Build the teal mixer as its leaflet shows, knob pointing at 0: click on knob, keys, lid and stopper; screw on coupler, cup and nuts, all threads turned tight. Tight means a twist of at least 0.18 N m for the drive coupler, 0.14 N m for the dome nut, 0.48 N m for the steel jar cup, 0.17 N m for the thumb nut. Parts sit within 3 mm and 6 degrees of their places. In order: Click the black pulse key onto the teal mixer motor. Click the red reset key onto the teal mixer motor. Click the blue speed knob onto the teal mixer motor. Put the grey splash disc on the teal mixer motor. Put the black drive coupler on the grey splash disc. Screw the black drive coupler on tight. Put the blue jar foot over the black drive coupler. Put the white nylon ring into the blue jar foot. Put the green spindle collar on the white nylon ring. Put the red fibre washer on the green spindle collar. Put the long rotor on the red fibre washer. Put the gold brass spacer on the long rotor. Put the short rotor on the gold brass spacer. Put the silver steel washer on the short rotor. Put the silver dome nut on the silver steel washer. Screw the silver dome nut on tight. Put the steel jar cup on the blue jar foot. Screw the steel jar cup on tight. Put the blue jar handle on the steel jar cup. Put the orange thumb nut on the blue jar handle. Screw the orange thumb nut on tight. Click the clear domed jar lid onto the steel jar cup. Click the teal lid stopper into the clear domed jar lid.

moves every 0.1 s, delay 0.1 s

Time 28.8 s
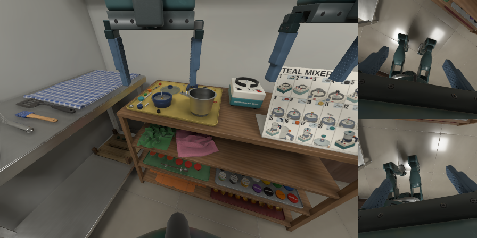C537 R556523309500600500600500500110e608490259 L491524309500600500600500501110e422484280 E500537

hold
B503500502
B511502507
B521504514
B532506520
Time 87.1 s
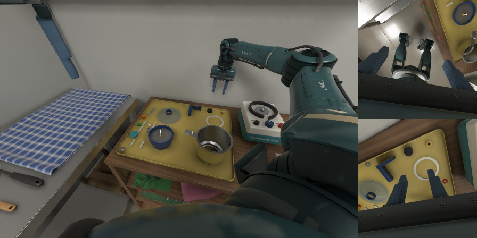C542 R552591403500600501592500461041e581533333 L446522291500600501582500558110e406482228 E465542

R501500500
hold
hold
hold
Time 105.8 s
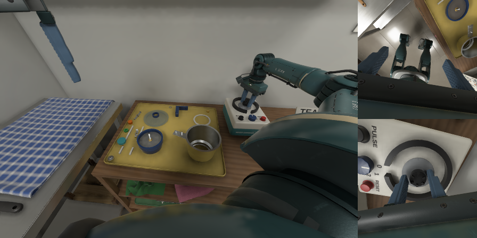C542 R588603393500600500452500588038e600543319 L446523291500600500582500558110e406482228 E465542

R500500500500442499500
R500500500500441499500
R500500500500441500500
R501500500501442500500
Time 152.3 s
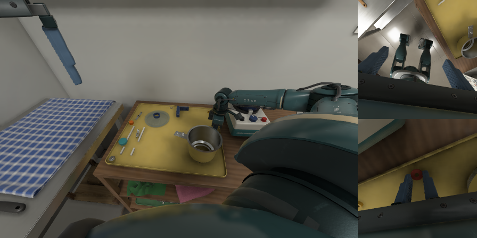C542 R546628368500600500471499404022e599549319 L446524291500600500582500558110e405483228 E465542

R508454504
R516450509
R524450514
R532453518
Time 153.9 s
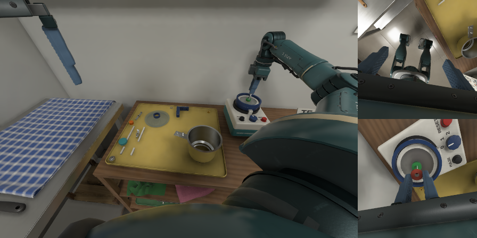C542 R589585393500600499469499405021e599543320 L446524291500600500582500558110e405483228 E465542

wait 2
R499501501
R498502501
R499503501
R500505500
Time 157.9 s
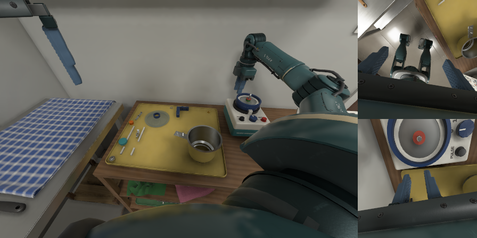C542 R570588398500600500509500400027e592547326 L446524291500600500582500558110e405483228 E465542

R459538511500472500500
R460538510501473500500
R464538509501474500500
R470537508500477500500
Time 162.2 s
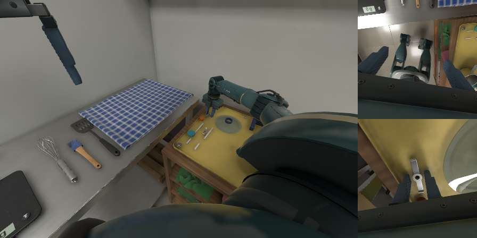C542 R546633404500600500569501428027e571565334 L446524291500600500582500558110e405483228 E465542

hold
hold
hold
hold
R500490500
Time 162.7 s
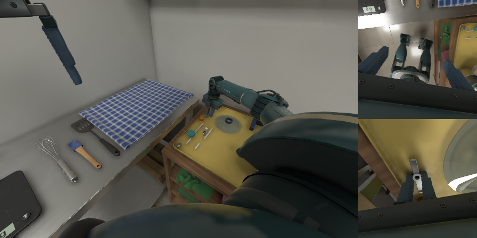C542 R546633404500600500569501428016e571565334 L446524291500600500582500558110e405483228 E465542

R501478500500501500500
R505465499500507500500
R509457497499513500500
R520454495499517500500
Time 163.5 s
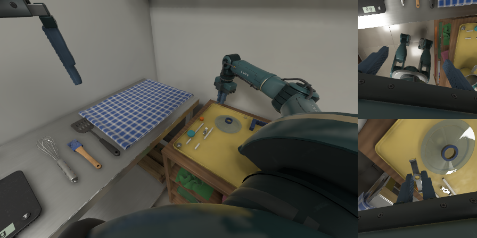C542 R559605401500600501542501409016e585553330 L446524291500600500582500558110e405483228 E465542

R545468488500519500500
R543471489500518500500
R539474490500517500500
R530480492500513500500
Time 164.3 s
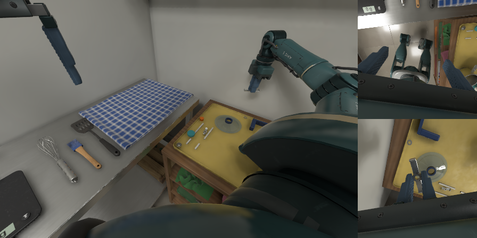C542 R589584394500600501498501400016e599543320 L446524291500600500582500558110e405483228 E465542

hold
B500500499
B499499492
B497498479
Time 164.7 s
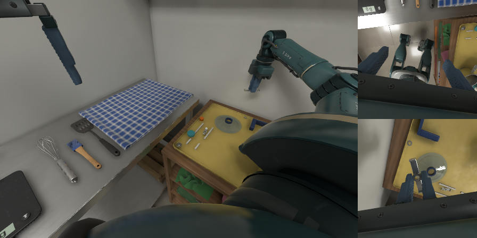C542 R589584394500600500499500400016e599543320 L446524291500600500582500558110e405483228 E465542

B495496465
R502500500500500501500 B493494452
B491493441
B490493434
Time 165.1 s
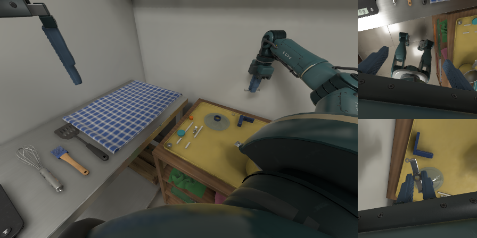C542 R589584394500600500499500400016e602543317 L446524291500600500582500558110e406483231 E465542

R500500500 B489493430
B489492429
B490492431
B491493437
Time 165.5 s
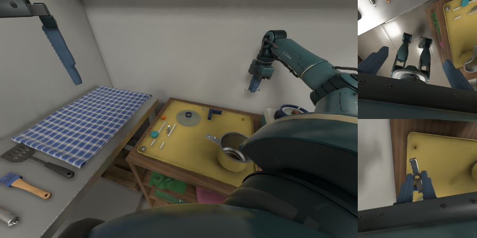C542 R589584394500600500499500400016e599543320 L446524291500600500582500558110e406483228 E465542

B492495446
B493496457
B495497471
B498498486
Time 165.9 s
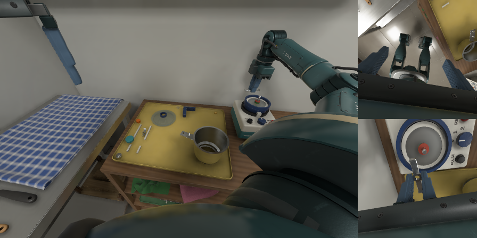C542 R589584394500600500499500400016e599543320 L446524291500600500582500558110e405483228 E465542

R499500500
hold
hold
hold
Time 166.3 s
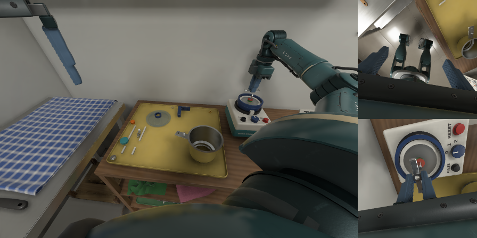C542 R589584394500600500499500400016e599543320 L446524291500600500582500558110e406483228 E465542

hold
hold
hold
R502501498
R504501497
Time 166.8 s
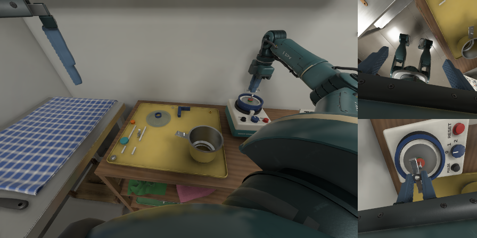C542 R589584394500600500499500400016e599543320 L446524291500600500582500558110e405483228 E465542

R504501496500501500500
R503502496
R503502497
R502503498
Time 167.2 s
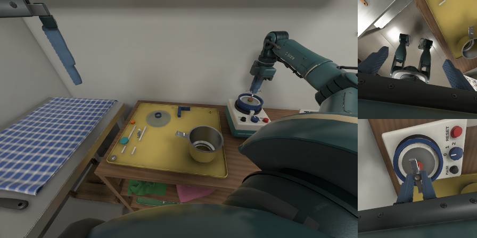C542 R590584392500600500498500400016e601542318 L446524291500600500582500558110e405483228 E465542

R501505499
R500506500
R500505501
R500505500
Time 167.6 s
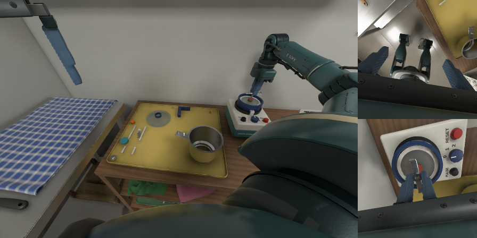C542 R591586391500600500498500400016e601542317 L446524291500600500582500558110e405483228 E465542

R500506500
R500506500
R500505500
R500505500
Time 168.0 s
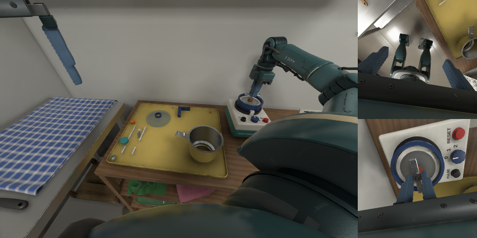C542 R591589392500600500498500400016e602542317 L446524291500600500582500558110e405483228 E465542

R500505500
R500505500
R500505500
R500506500
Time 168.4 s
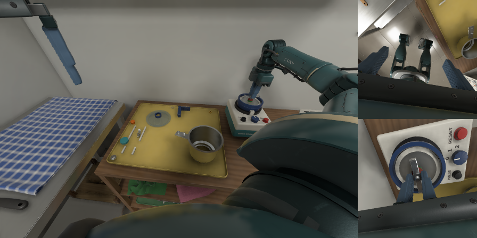C542 R591591392500600500498500400016e602542317 L446524291500600500582500558110e405483228 E465542

R500506500
R500505500
R500505500
R500505500
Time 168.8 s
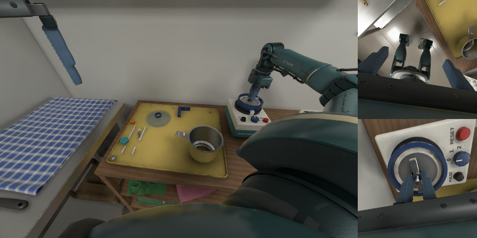C542 R591594392500600500498500400016e602542317 L446524291500600500582500558110e405483228 E465542

hold
hold
R500500500500500500510
R500500500500500500509
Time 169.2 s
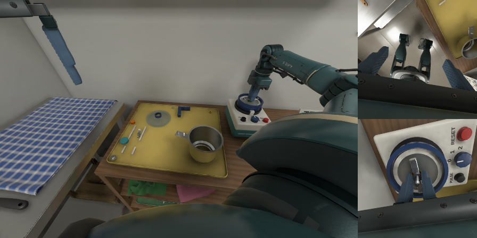C542 R591595391500600500498500400016e602542317 L446524291500600500582500558110e405483228 E465542

hold
hold
hold
R500492500
R500481500
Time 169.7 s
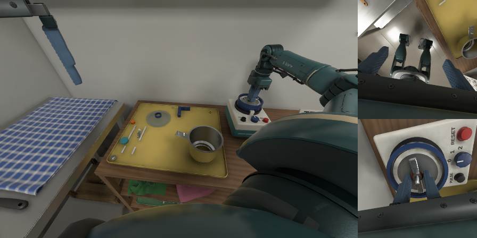C542 R591595391500600500498500400025e602542317 L446524291500600500582500558110e405483228 E465542

R498472501500494500503
R496467503500486500500
R492471506500480499500
R488479510500478499500
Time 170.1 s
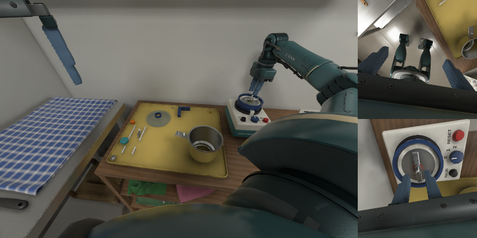C542 R590584392500600501508501400028e600542319 L446524291500600500582500558110e405483228 E465542

R490488509500484500500
R496496504500493500500
hold
R500500499
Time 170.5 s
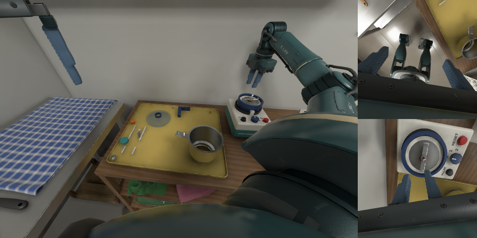C542 R586577395500600501531501405028e595544323 L446524291500600500582500558110e406483228 E465542

hold
hold
B500500508
B500500523
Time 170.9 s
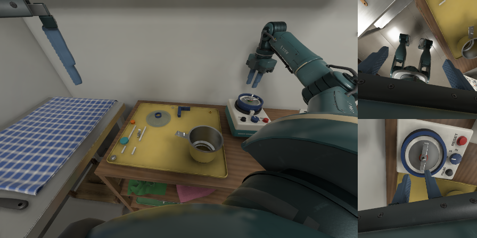C542 R586577395500600501531501405028e596544323 L446524291500600500582500558110e406483228 E465542

B500501539
B500501548
B499501545
B499500532
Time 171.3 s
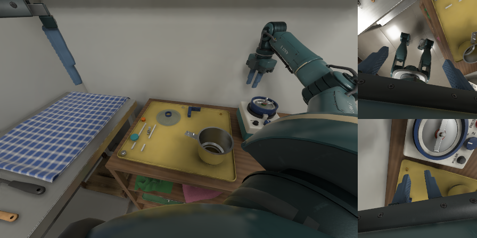C542 R586577395500600501531500405028e594544325 L446524291500600500582500558110e406483227 E465542

hold
hold
hold
hold
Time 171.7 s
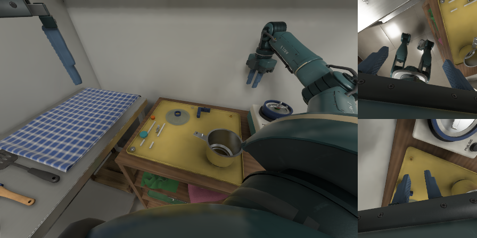C542 R586577395500600501531500405028e596544323 L446524291500600500582500558110e405483228 E465542

hold
hold
R500502501500499500500
R497511503500495500500
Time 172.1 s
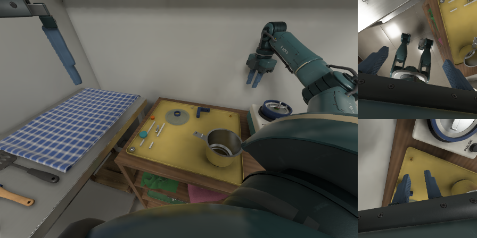C542 R586578395500600501531501405028e596544323 L446524291500600500582500558110e405483228 E465542

R493522505500490500500
R490536509500485500500
R487546511500480500500
R486553511500477500500
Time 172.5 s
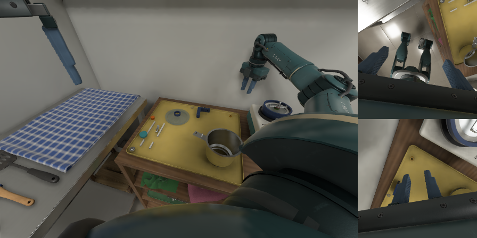C542 R582593399500600500552500414028e594548325 L446524291500600500582500558110e405483228 E465542

R488556510500476500500
R492553508500477500500
R495547505500480500500
R498536502500487500500
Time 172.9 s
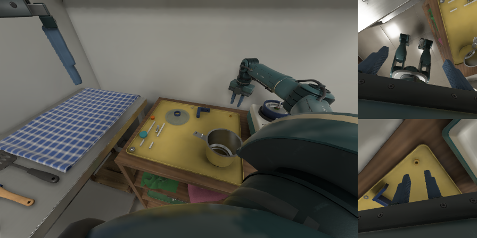C542 R578616402500600500577500437028e588555327 L446524291500600500582500558110e405483228 E465542

R499524500501494500500
R500511500
hold
hold
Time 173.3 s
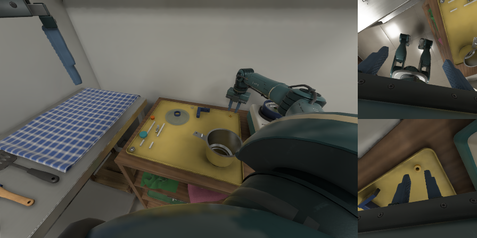C542 R578622402500600500581500441028e588557328 L446524291500600500582500558110e405483228 E465542

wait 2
R500513500
R500525500499500500500
R500526499
R500519500
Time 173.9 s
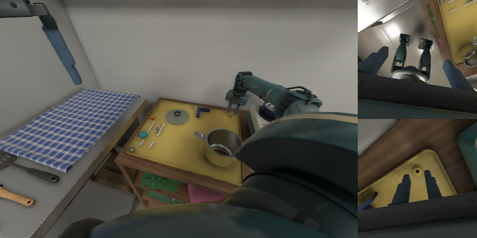C542 R578628402500600500581500441028e586559328 L446524291500600500582500558110e405483228 E465542

R500510500
hold
hold
R500499500500500500480
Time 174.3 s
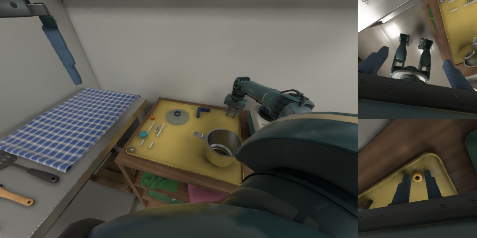C542 R578633402500600500581500441028e584562329 L446524291500600500582500558110e405483228 E465542

hold
hold
R500500500
hold
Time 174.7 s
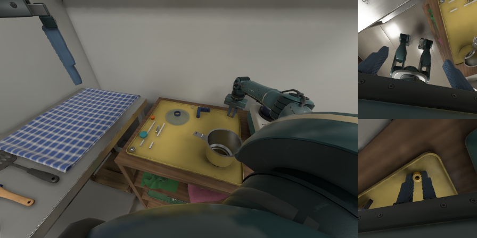C542 R578633402500600500581500441016e584562329 L446524291500600500582500558110e405483228 E465542

hold
R500488500
R501473500
R502458498
R505448496500499500500
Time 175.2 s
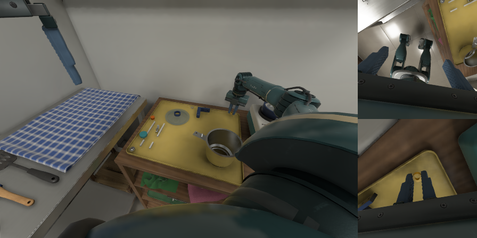C542 R578622402500600500581500441016e588557328 L446524291500600500582500558110e405483228 E465542

R509443493500498500500
R513442489500497500500
R516444486500497500500
R518449485
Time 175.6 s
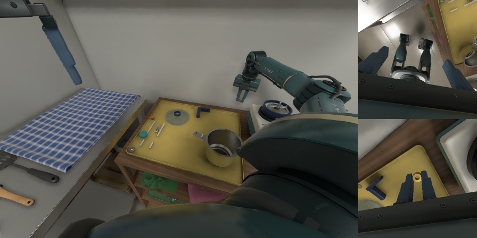C542 R583600398500600500583500444016e594550324 L446524291500600500582500558110e405483228 E465542

R515460488499498500500
R510472492
R505486496
hold
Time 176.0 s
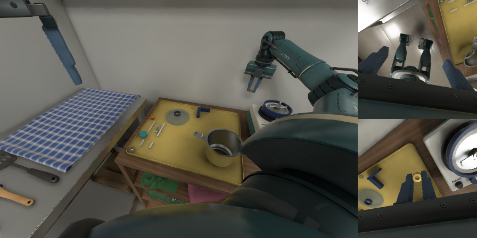C542 R589584394500600500584500446016e598544321 L446524291500600500582500558110e405483228 E465542

R500500500
hold
B500500499
B500500489
B499500471
B499500456
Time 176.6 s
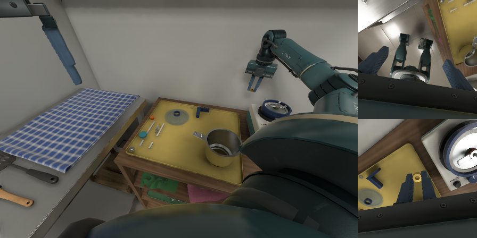C542 R589583394500600499584500446016e599544321 L446524291500600500582500558110e406483228 E465542

B499500450
B499500454
B499500468
B499500487
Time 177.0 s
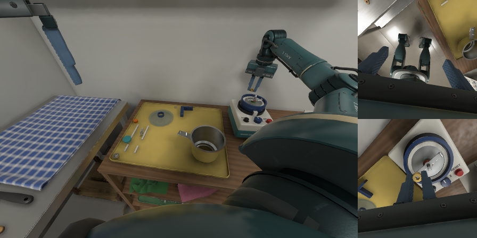C542 R589583394500600500584500445016e599544320 L446524291500600500582500558110e405483229 E465542

hold
hold
hold
hold
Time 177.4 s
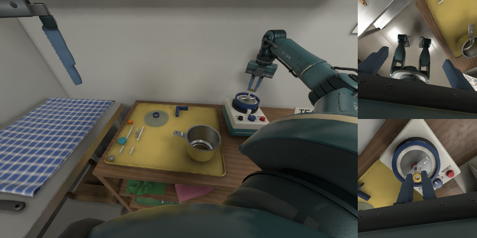C542 R589583394500600499584500445016e599544321 L446524291500600500582500558110e406483228 E465542

hold
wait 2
R499502500
R498504500
R498505500
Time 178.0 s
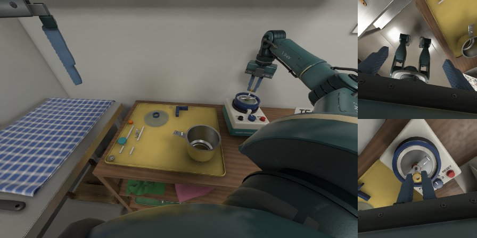C542 R588584394500600499584500446016e598544321 L446524291500600500582500558110e405483228 E465542

R499505500
R500506500
R501506500
R500505500
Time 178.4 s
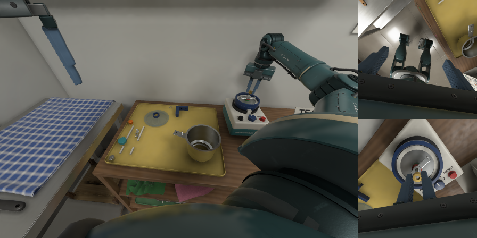C542 R588587394500600499584500445016e599544320 L446524291500600500582500558110e405483228 E465542

R500505500
R500506500
R500506500
R500505500
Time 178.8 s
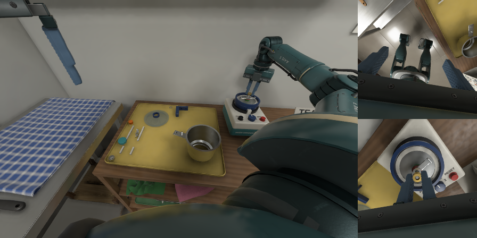C542 R588589394500600499584500445016e599544320 L446524291500600500582500558110e405483228 E465542

R500505500
R500505500
R500506500
R500506500
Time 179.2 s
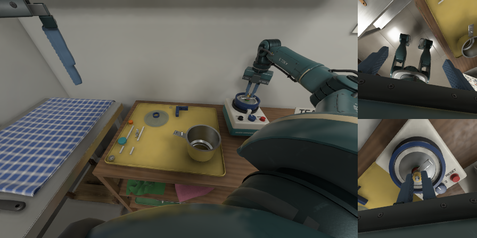C542 R588591394500600499584500445016e599544320 L446524291500600500582500558110e405483228 E465542

R500505500
R500503500
R500502500
hold
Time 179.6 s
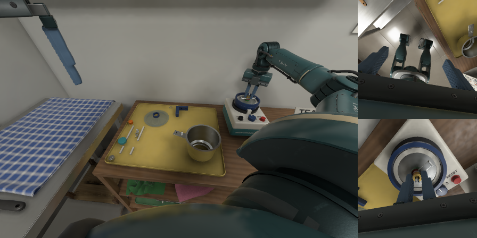C542 R588593394500600500584500445016e599544319 L446524291500600500582500558110e406483228 E465542

hold
R500501500500500500510
R500501500500500500509
hold
hold
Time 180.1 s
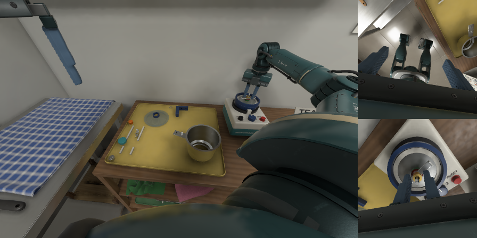C542 R588594393500600500584500445026e600544319 L446524291500600500582500558110e405483228 E465542

R500497500
R500489500
R498481500500500500535
R492479498500502500500
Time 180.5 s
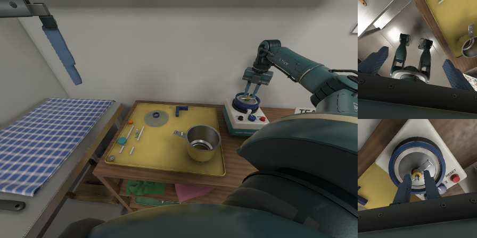C542 R588589393500600500584500445032e599544320 L446524291500600500582500558110e405483228 E465542

R482482496500504500500
R467491494500505500500
R455501492500507500500
R447508490499509500500
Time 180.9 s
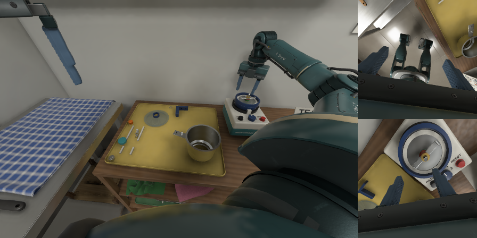C542 R574585391500600500579500439060e598545321 L446524291500600500582500558110e405483228 E465542

R443510489500510500500
R443510488500510500500
R443510488500510501500
R442510489500510501500
